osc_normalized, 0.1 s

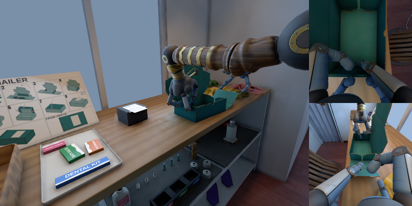R 605 -219 153, -1 90 -44, 71 -30 -64, 81, tips 0 0 179, 34 0 132, 0 100 175, -100 0 175. L 607 118 57, 0 -39 -92, -70 -65 28, 14, tips 0 0 179, 34 0 132, 0 -34 132, -34 0 131. Base. Camera 118 631 305, 81 -50 -30, -54 -84 -6

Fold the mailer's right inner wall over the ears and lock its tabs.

[0.000, 0.000, 0.000, 0.000, 0.000, 0.000, 0.83, 0.000, 0.000, 0.000, 0.000, 0.000, 0.000, 0.000, -0.021, -0.004, 0.008, 0.000, 0.021, 0.000, 0.000, 0.000, 0.000, 0.000, 0.000, 0.85, 0.000, 0.000, 0.000, 0.000, 0.000, 0.000, 0.000, 0.000, 0.000, 0.000, 0.000, 0.000, 0.000, 0.000, 0.000]
